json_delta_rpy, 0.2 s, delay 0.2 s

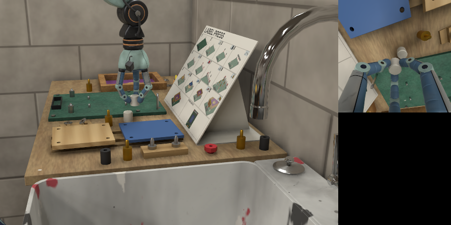R 441 177 70, 1 0 -100, -85 53 0, 22, tips 0 -18 146, 17 10 146, -17 10 146. Base. Camera 543 -974 391, 0 95 -30, 100 0 1

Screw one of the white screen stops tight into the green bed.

{"arm": {"position": {"x": -54.3, "y": 9.1, "z": 4.4}, "rotation": {"roll": -0.2, "pitch": 0.2, "yaw": 14.8}, "grip": 0.05}}
